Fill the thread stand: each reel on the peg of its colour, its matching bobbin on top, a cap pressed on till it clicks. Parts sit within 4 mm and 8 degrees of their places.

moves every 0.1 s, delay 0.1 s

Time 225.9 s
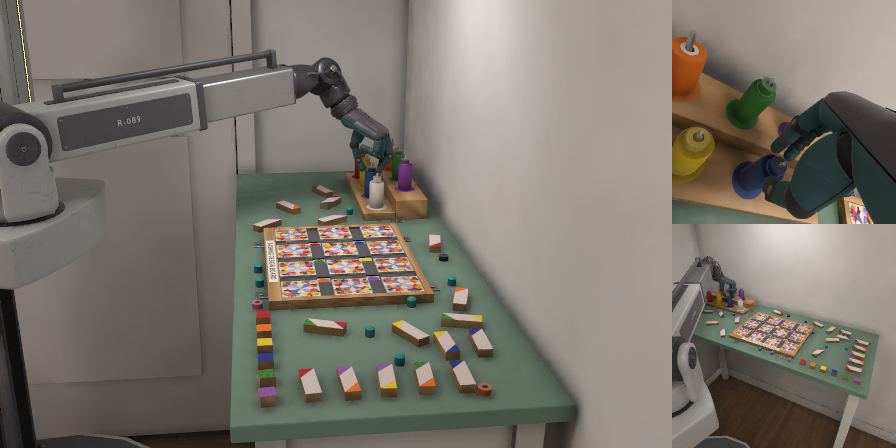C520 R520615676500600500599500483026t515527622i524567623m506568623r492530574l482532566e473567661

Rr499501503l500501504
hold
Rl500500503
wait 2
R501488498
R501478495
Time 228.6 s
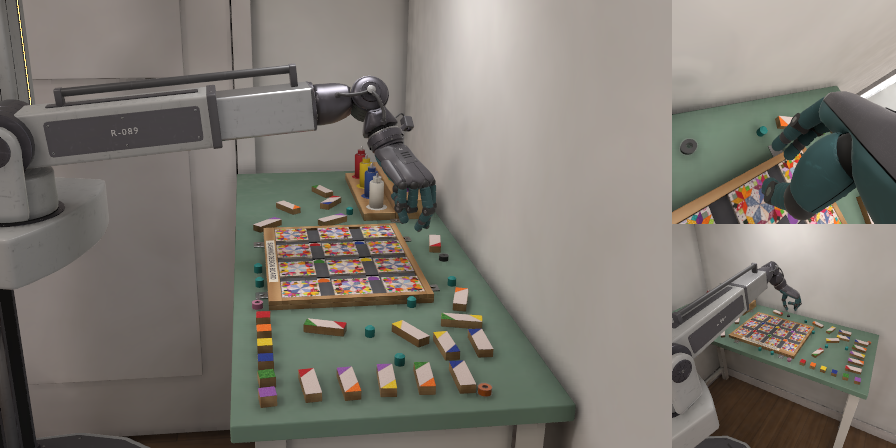C520 R535613571500600501560500420028t515526622i524569623m506569623r491532578l481532570e492565584

R507505447499511500500
R508505448499511500500
R508505448500511500500
R508505447500511500500
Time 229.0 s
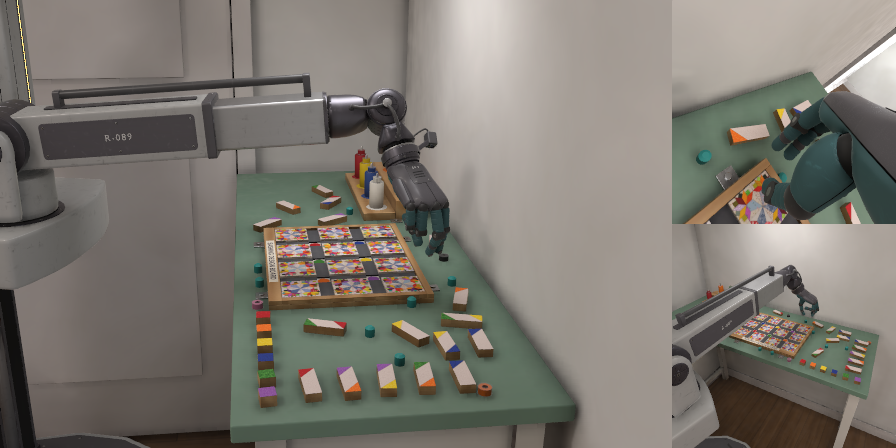C520 R539615547500600501546501411028t515526622i524569623m506569623r491532578l481532570e499567567

R508505446499511500500
R508505447499511500500
R507505447499511500500
R507504447499511500500
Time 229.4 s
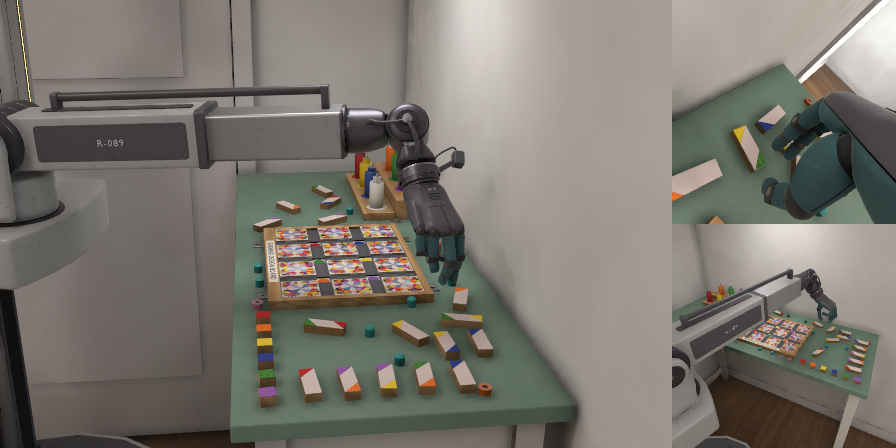C520 R542617527500600501532501405028t515526622i524569623m506569623r491532578l481532570e504569553

R508504448500511500500
R508505448500511500500
R507505448499511500500
R507506447499511500500
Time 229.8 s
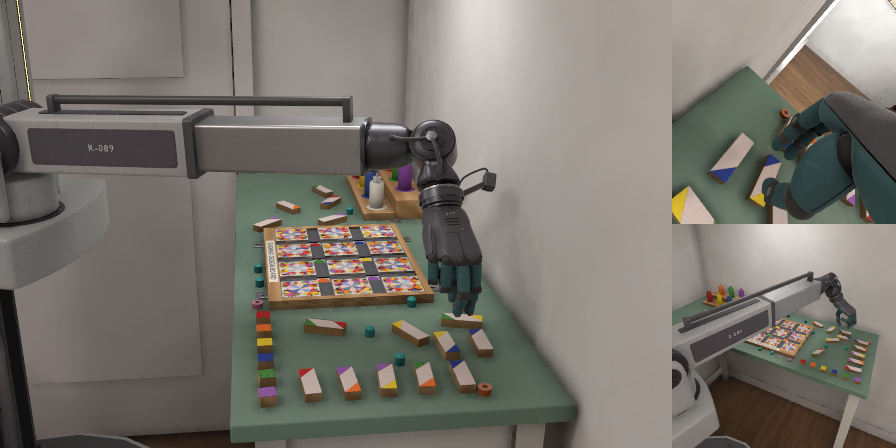C520 R545619503500600501515501401028t515526622i524569623m506569623r491532578l481532570e513570535

R508507448499510500500
R508509450499510500500
R506511460500508499500
R503511473500505500500
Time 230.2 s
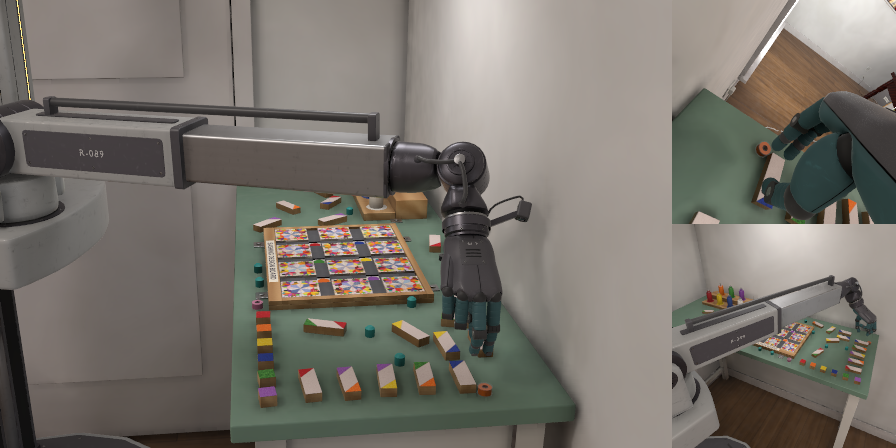C520 R549622480500600501499500400028t515526622i524569623m506569623r491532578l481532570e521573515

R501507486499503500500
hold
hold
hold
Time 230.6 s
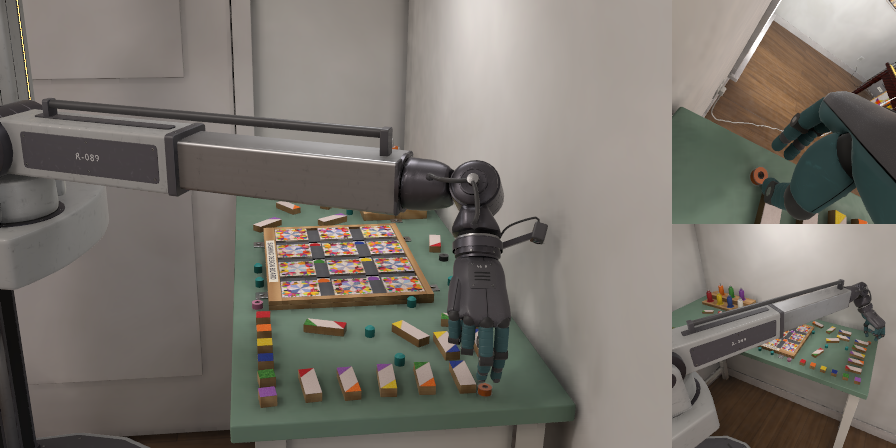C520 R549626473500600500494500400028t515526622i524569623m506569623r491532578l481532570e524576509

hold
hold
R500500501
hold
R500500501
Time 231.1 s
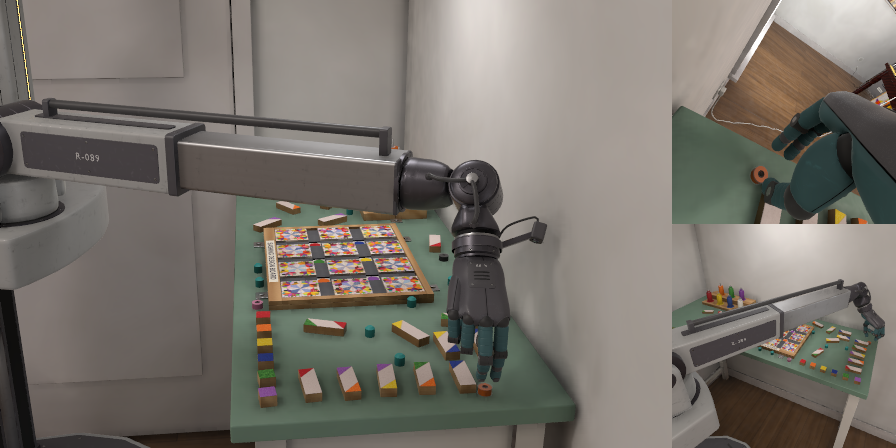C520 R549626473500600500494500400028t515526622i524569623m506569623r491532578l481532570e524576509

hold
hold
R501510501
R502520502
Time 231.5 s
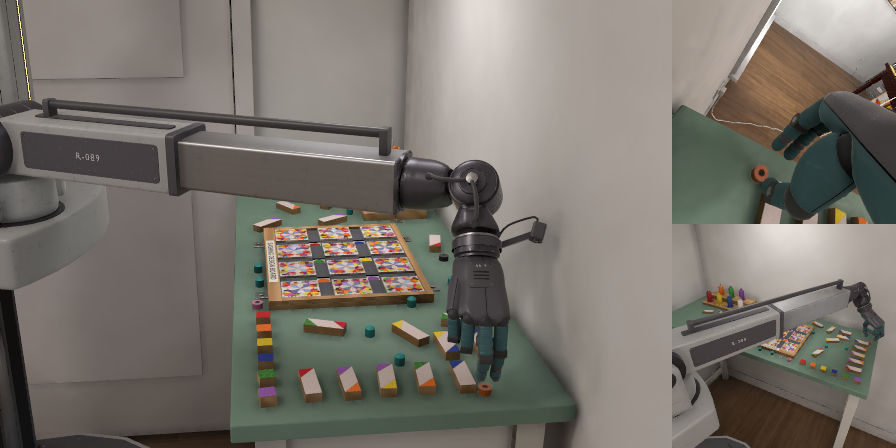C520 R549627474500600500494500400028t515526622i524569623m506569623r491532578l481532570e524578509

R502520501
R500514500
R499507500
hold
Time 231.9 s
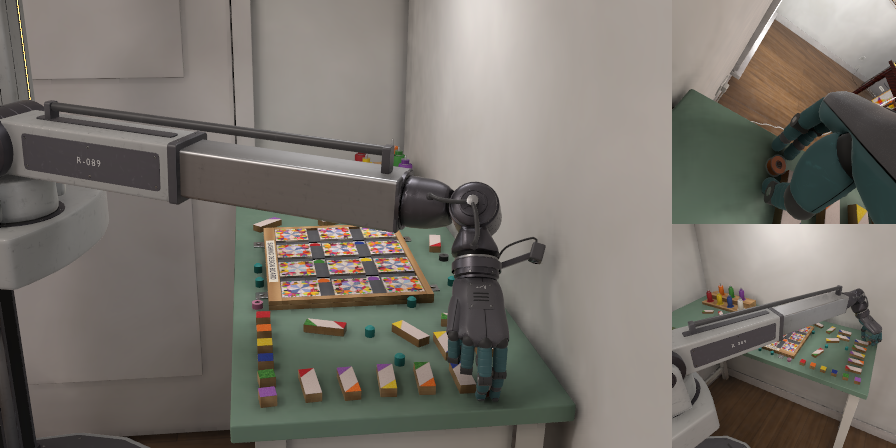C520 R550634474500600500494500400028t515526622i524569623m506569623r491532578l481532570e524583510

Ri500501500
hold
Rt500502500i500499500m500497500
Rt500505500i500496500m500494500
hold
Rt500505499i500496500m500495499
Rt500505500i500496500
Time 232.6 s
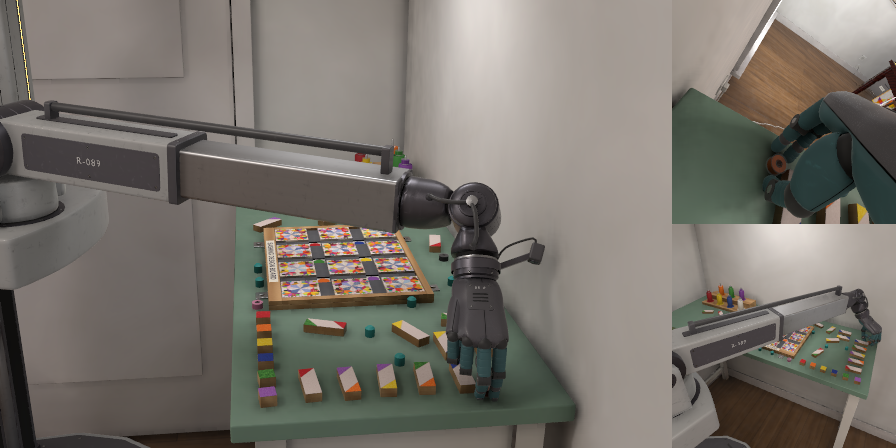C520 R550634474500600500494500400022t515529622i524567623m506564623r491532578l481532570e524583510

Ri500496500
Rt500503500i499500500m500498500
Rt501507497i499498499m500495499r500499497l501500498
Rt501510496i499496499m500494498r501499496l502499496
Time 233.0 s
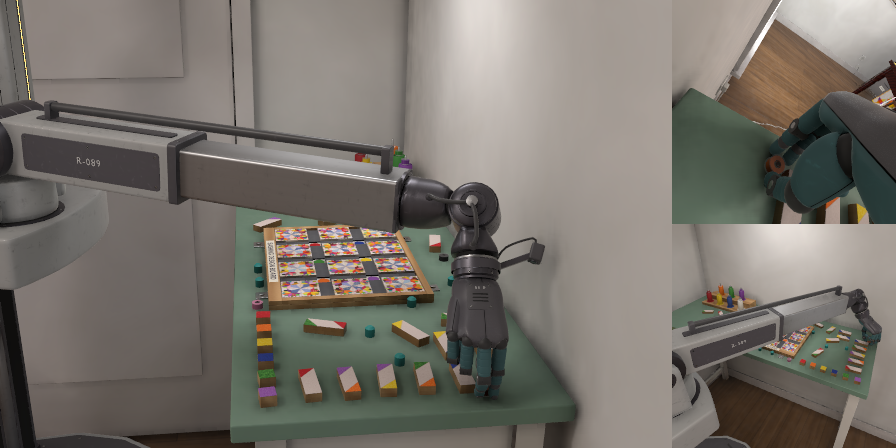C520 R550634474500600500494500400016t515532622i524564623m506562623r491532578l482532570e524583510

hold
Rt500505499m500496499r500499496l502500496
Rr500499496l501499496
Rr500499496
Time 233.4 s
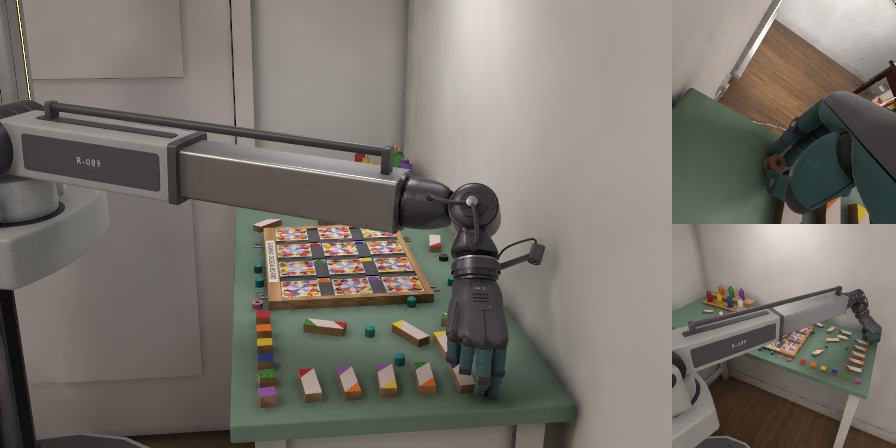C520 R550634474500600500494500400013t515534621i524563623m506560622r492530574l483531566e524583510

R501499500t500506498i500497500r500499496l501499496
R501492500i500498500m500497499r500499496
R500483503t500505499r500499496
R498478516500497500500t500503499m500498499r500500497l500501500
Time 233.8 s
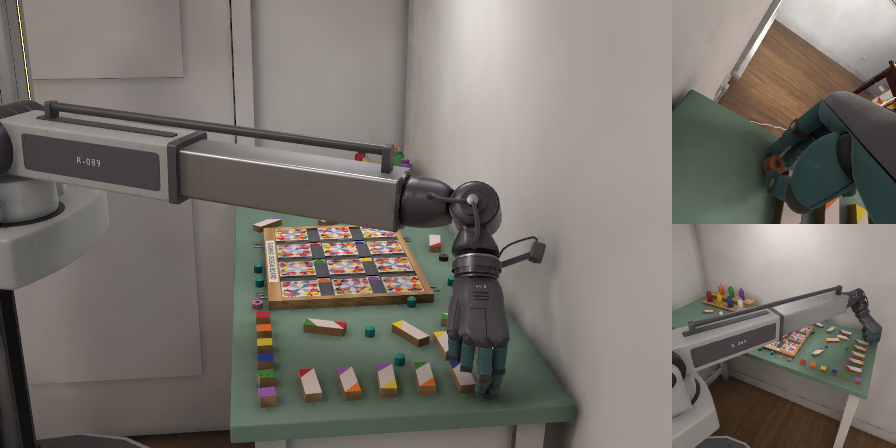C520 R550631474500600500494500400013t515533622i524563623m506560623r492529570l484530560e524580510

R498476531500494500500i500499500l500501502
R497479542500492500500t500503499r500501500l500501503
R497486548500490500500t500502499m500499499r500501501l500500504
R497490550500490500500i500501500r500501502l500500504
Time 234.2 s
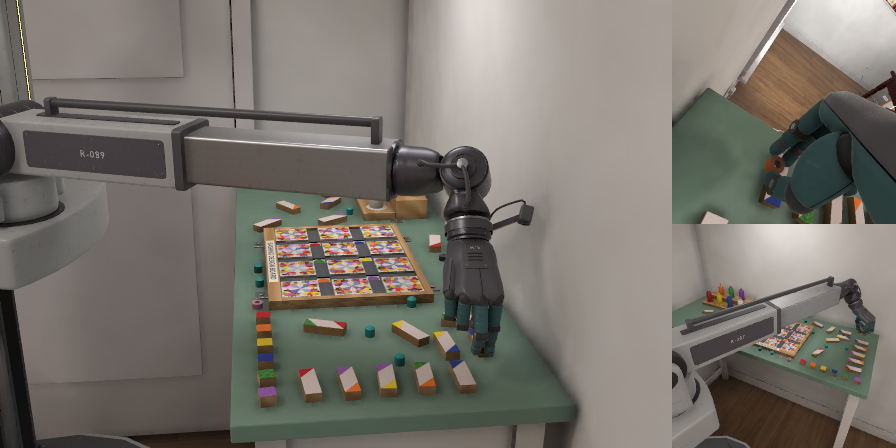C520 R549622489500600500504500400014t515533622i524563623m506560623r492529569l483531561e519572526

R497491551501490500500t500501500m500499500r499500502l500500504
R497493551501490500500t500502500i499500500r499500502l500501504
R497493552500490500500t500504499i499498499m500497499l500501502
R497493553500490500500t500505499m500496499r500500498l501500500
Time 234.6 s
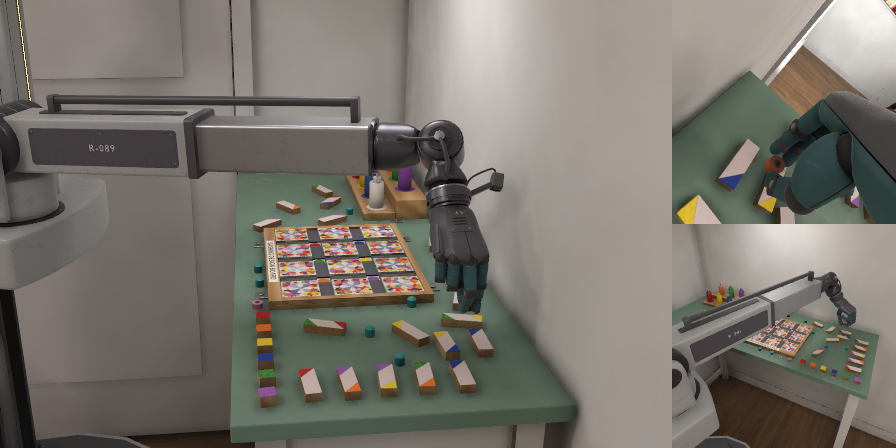C520 R547619509500600500517500402015t515532622i524564623m507561623r492530573l483531564e514570540

R497493551501490501500i500498500
R497493551501490501500
R497493552501490500500t500506498i500497500m499496499r500500497l501500499
R497493551501490500500t500505498r500500497
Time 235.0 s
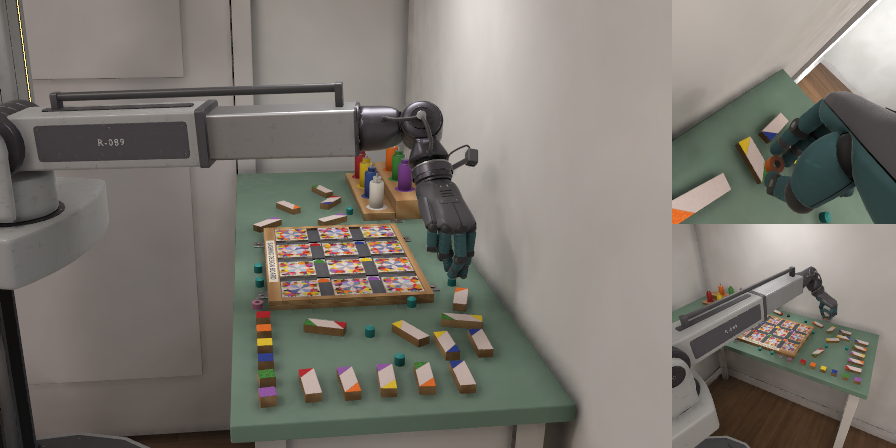C520 R546615533500600500533500405014t515533622i524563623m507560623r492530572l483531564e508567559

R497493551501490500500i500498500
R497494551501490500500t500504499m500497499
R497493551500490500500t500503500i500499500m500498499r500500499l500500502
R497493551500490500500r500500501l500501503
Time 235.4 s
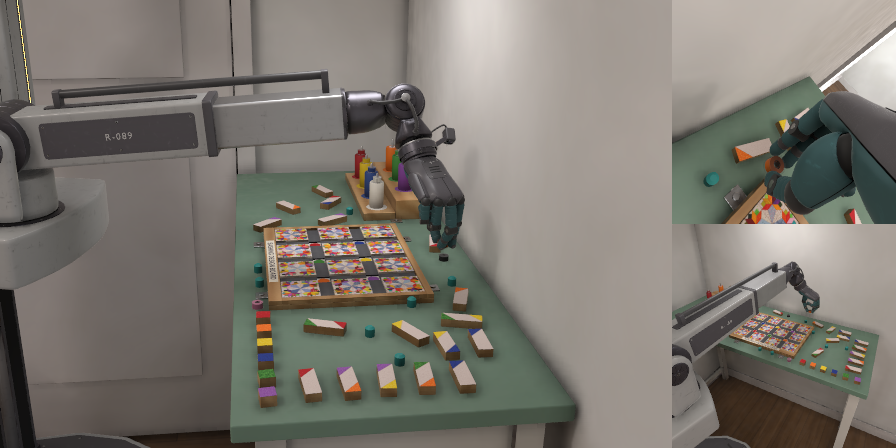C520 R544612559500600500548500413013t515532622i524562623m506559623r492530571l483531563e502564582

R497493551501490500500t500503499m500499499r500500502
R497493552501490500500t500502499i499500500r500500502l500501504
R496493551501490500500r500500502
R496493550501490501500l500500503
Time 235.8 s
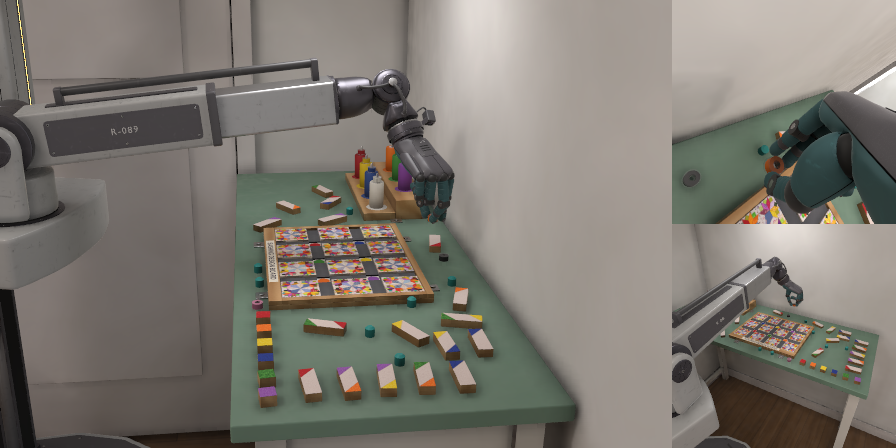C520 R543609580500600500560499420014t515532622i524563623m506560623r492530573l482531565e498562595

R497493550501490500500r499500501
R498493551501489500500i501500500r499500501
R497493551500489500500m500499500l500501502
R497493551500490500500
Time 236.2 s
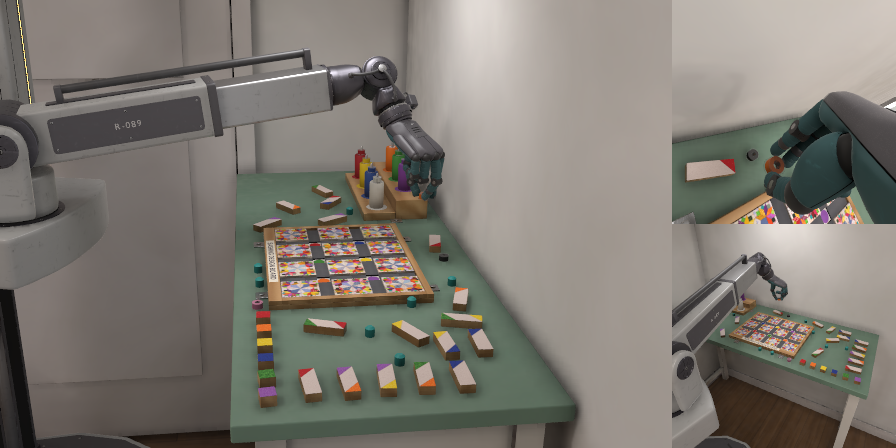C520 R541606603500600500572500430015t515532622i523563623m506560623r491530575l482531567e495559612

R497493551501490500500
R497493550501490500500
R497493551501490500500
R497493551501490500500
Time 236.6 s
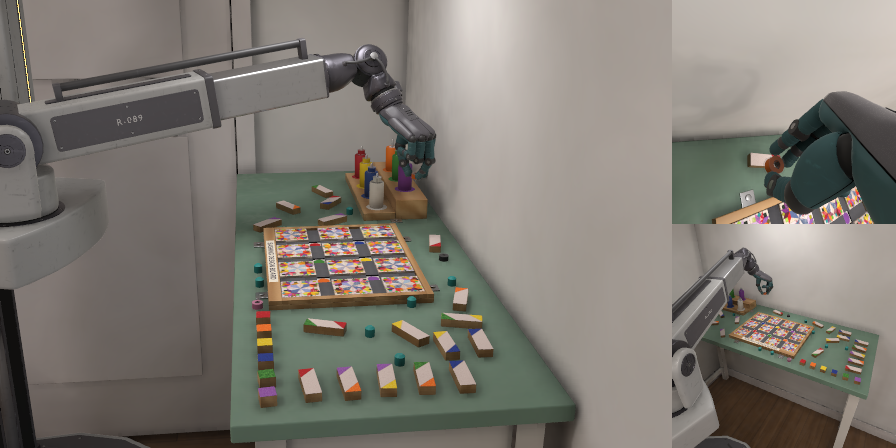C520 R539603626500600500582499443015t515532622i524563623m506560623r491530576l482532568e492557629

R497493551501490500500r500501500
R497492550501490500500
R497492551501490500500
R497493552500490500500
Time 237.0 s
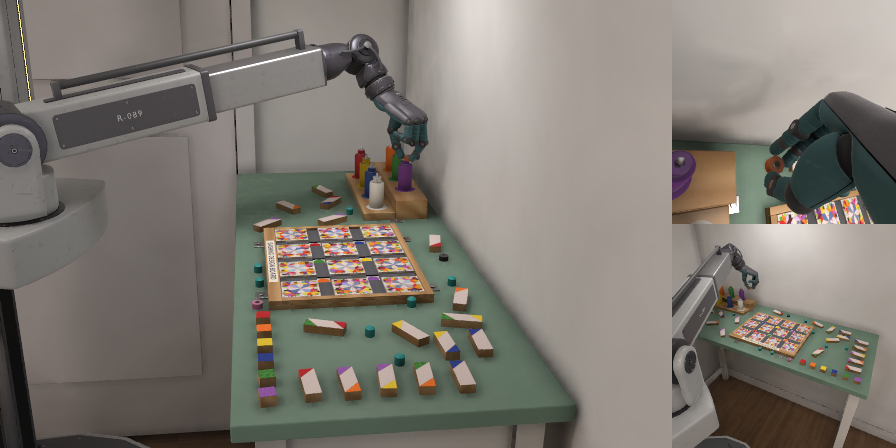C520 R537600650500600500590500456015t515532622i524563623m506560623r491531577l482532569e490554645

R498493551500490500500
R498493550501489500500
R497493550501489500500
R497493551501490500500
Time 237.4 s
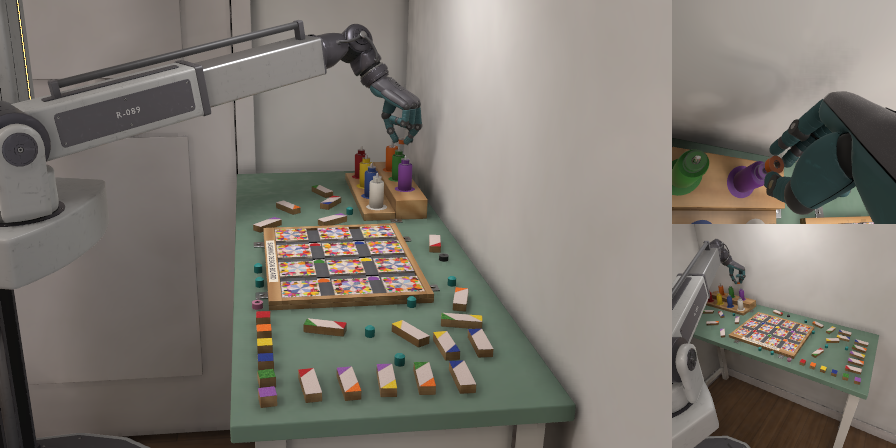C520 R536597673500600500596500471015t515532622i524563623m506560623r491531577l482532569e488551663

R497494551501490500500
R497497550501490500500
R497502547501491500500
R498508536500493500500
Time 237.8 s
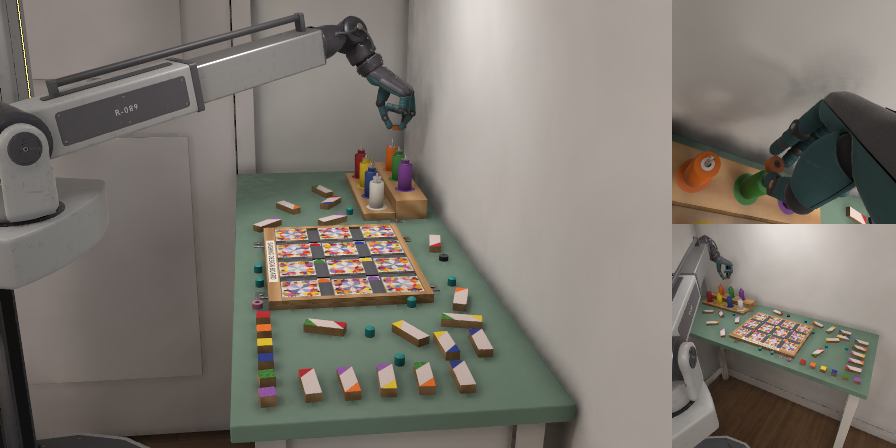C520 R534594699500600500599500487015t515532622i524563623m506560623r491531577l482532569e488549684

R499512523500495500500
R500509510
R500503502501499500500
hold
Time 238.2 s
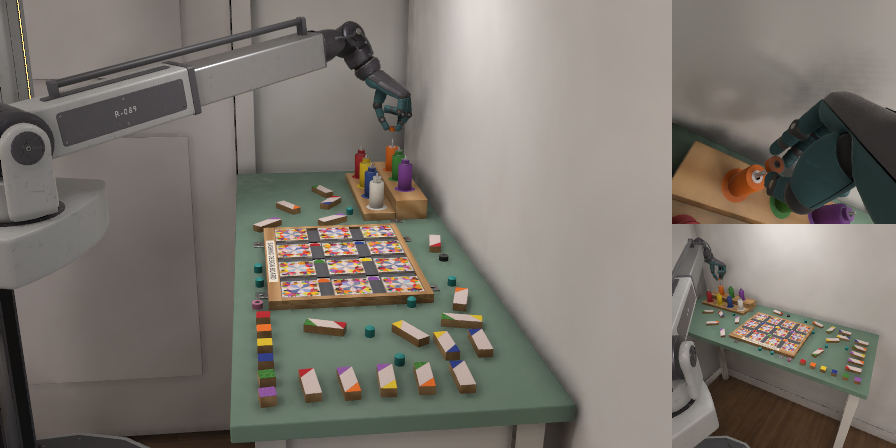C520 R533598708500600499600500493015t515532622i524563623m506560623r491531577l482532569e488552689

hold
hold
hold
R501499498
hold
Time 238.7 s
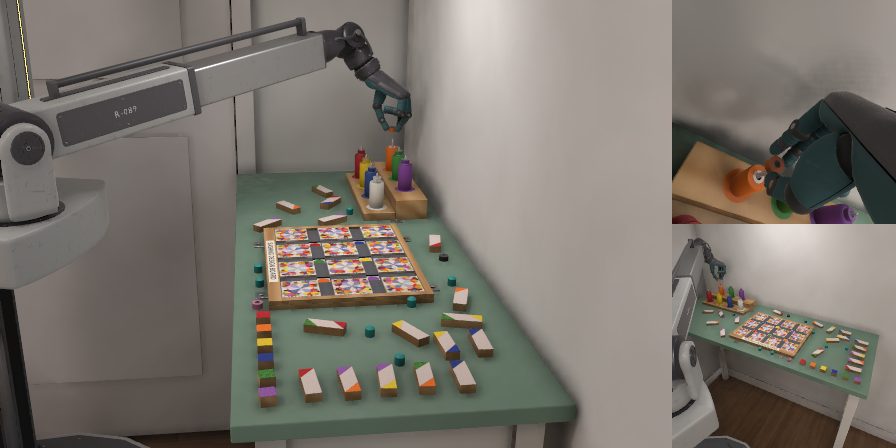C520 R533598708500600500600500494015t515532622i524563623m506560623r491531577l482532569e487552688

R501499498
hold
hold
hold
R501504498
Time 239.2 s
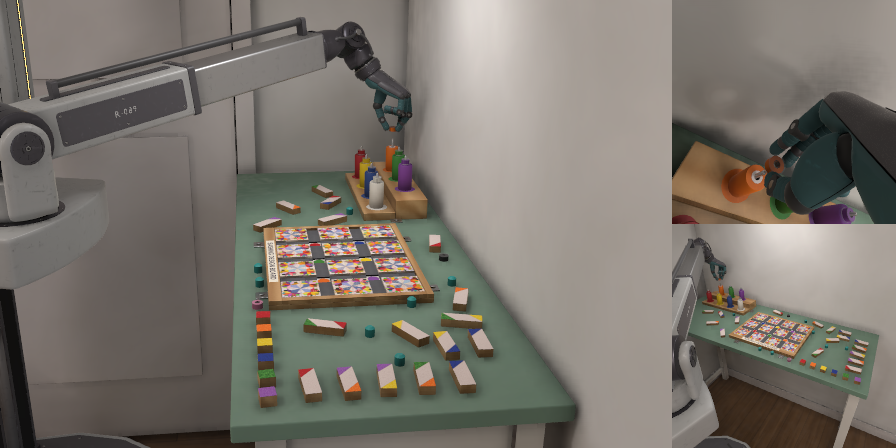C520 R533598708500600500600500494015t515532622i524563623m506560623r491531577l482532569e488552688

R501507497
R501509497
R500509498
R500509499
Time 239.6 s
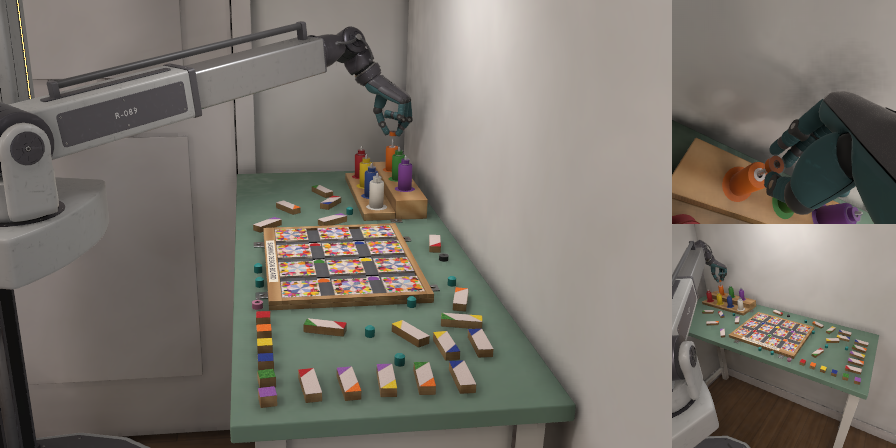C520 R533602707500600500600500494015t515532622i524563623m506560623r491531577l482532569e488555687

R500509499
R501509499
R501508499
R501507499
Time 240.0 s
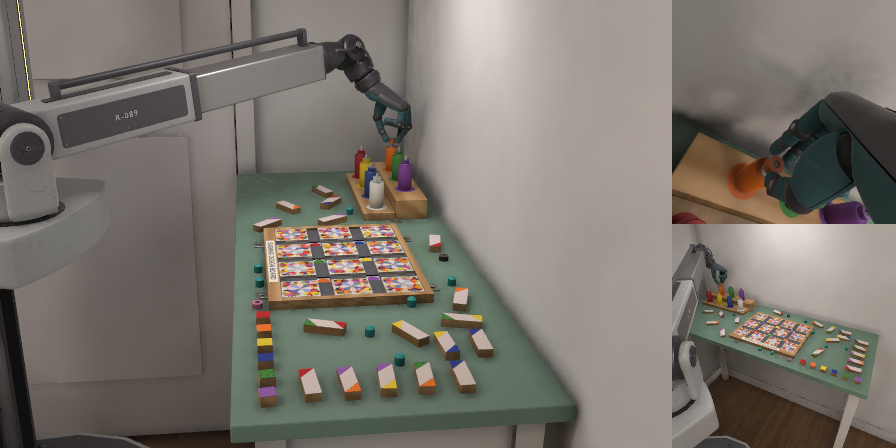C520 R534606707500600500600500494015t515532622i524563623m506560623r491531577l482532569e488558687

R500506499
hold
hold
hold
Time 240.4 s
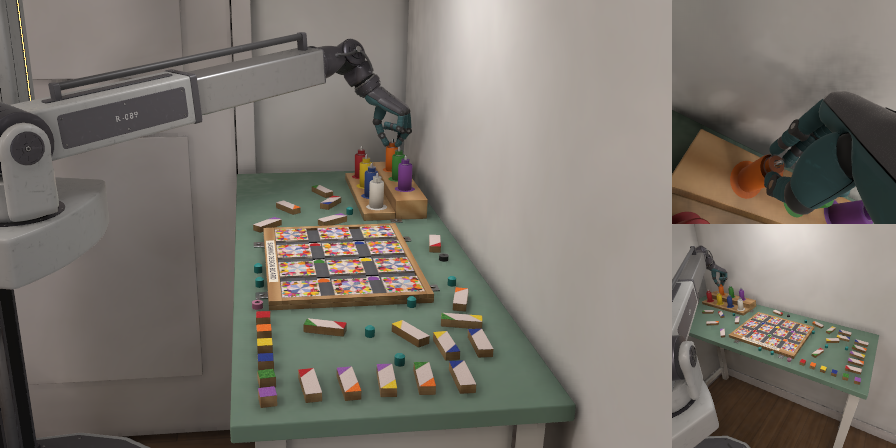C520 R533608707500600500600500494015t515532622i524563623m506560623r491531577l482532569e487560687

Rt500501500m500499500
Rt500501500m500499500
Rt500499500i500501500m500501500
Rt500499500
Rt500498500i500502500m500502500
Ri500502500m500502500
Rt500495500i500505500m500507500r500500501l500500501
Ri500505500m500508500
Ri500503500l501500502
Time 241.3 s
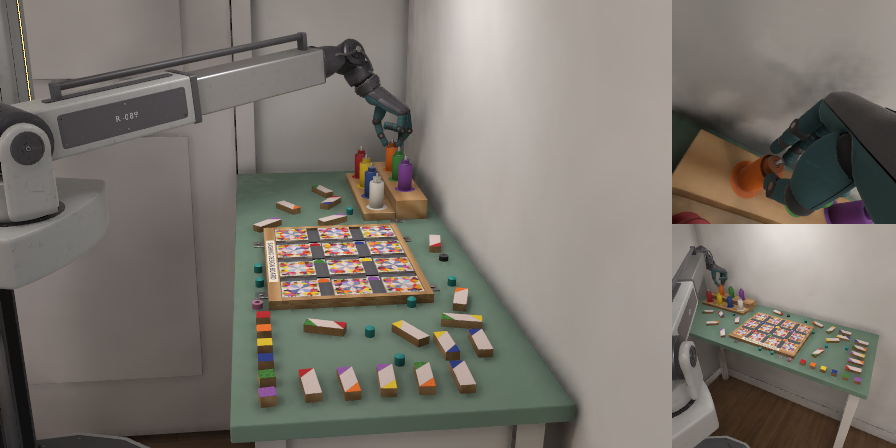C520 R533608707500600500600500494020t515529622i524566623m506563623r491531577l481532569e487560687

hold
hold
hold
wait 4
R501489499t500501500i500499500m500499500
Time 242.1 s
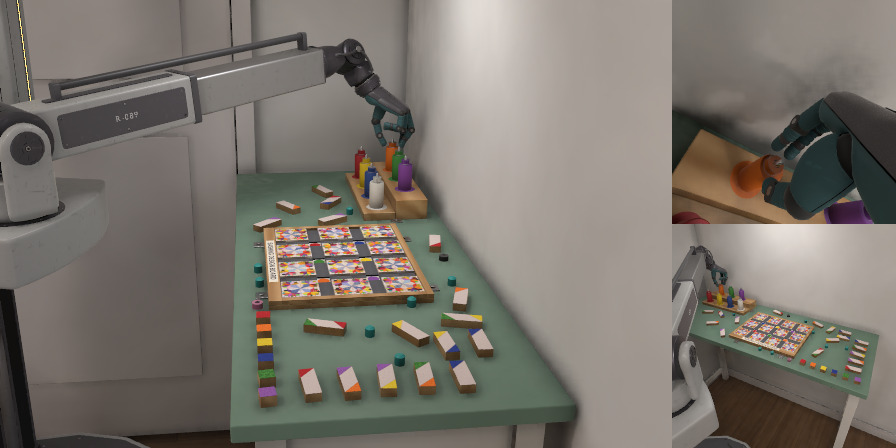C520 R533608707500600500600500494028t515526622i524569623m506570623r491532578l482532570e487560687

R501478497
R499470486
R497468473500499500500
R496478461500498501500
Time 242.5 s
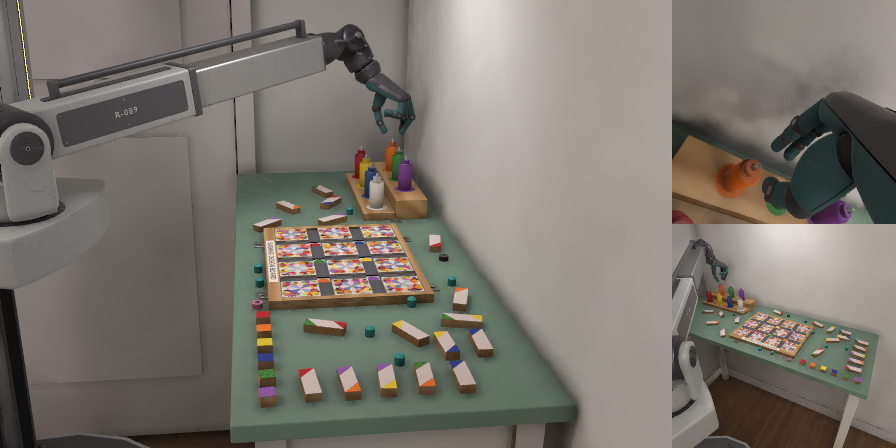C520 R533598703500600500600500494027t515527622i524568623m506569623r491532578l482532570e487553685

R496489451500497501500
R495500448500497500500
R495505447500497500500
R495507447500497500500
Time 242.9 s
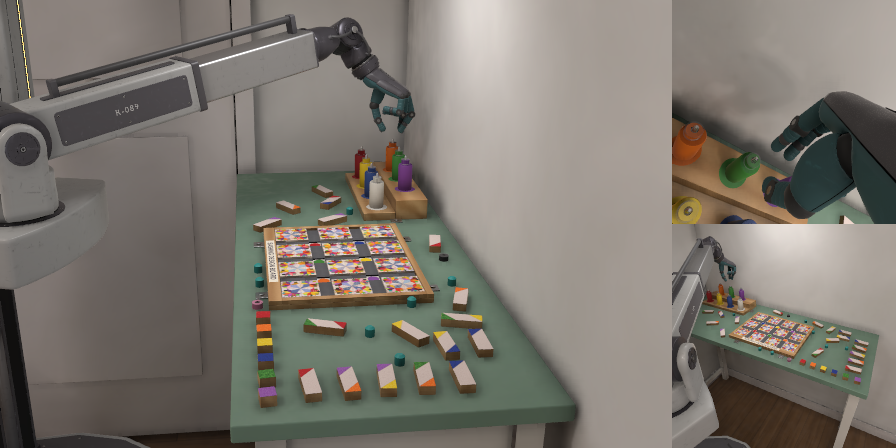C520 R531594683500600500600500498026t515527622i524568623m506569623r491532578l482532570e484549666

R495508448500497500500
R495508448
R495508448500498501500
R495508448499497501500
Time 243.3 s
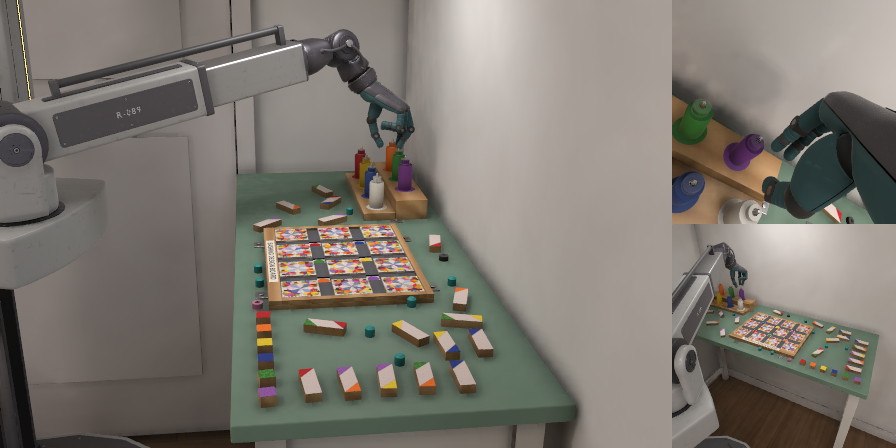C520 R528598657500600501600500503026t515527622i524568623m506569623r491532578l482532570e479553638

R495508449499497500500
R495509448500497500500
R495509448500497500500
R495508448500498500500
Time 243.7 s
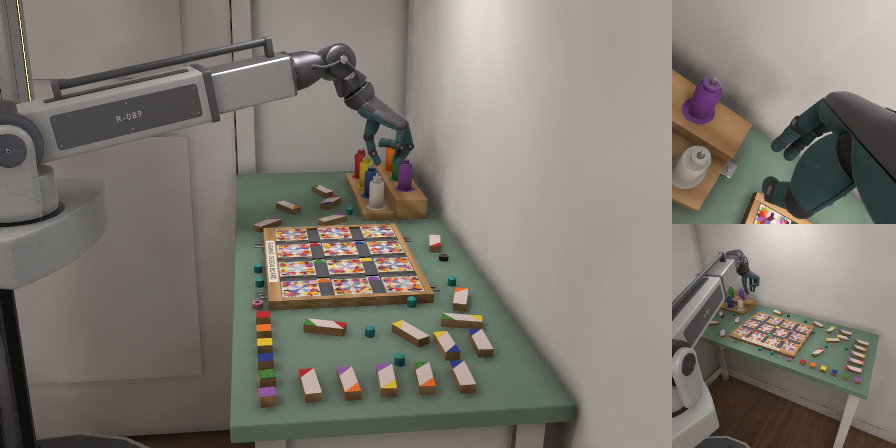C520 R526602637500600501600500507026t515527622i524568623m506569623r491532578l482532570e477556623

R495508448500498500500
R495508448499497500500
R495508448499497500500
R495508448500497501500
